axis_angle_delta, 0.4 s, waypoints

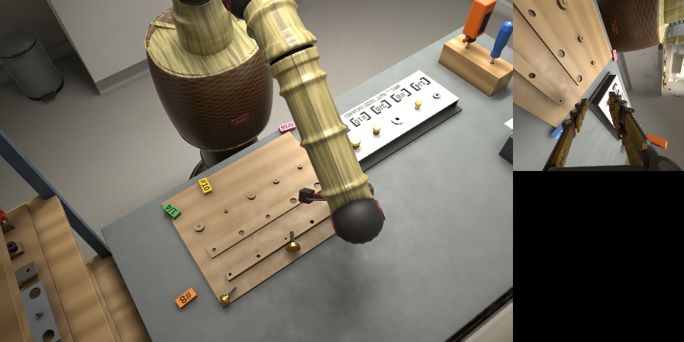R 598 86 107, -67 37 -65, -57 31 76, 44. Base. Camera 1026 -256 891, -55 19 -81, 45 89 -9

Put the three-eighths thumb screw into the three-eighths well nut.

position: 2.5 -5.2 -0.7; rotation: 0.38 -0.58 0.72 30.5
base: 0.0 0.0 0.0
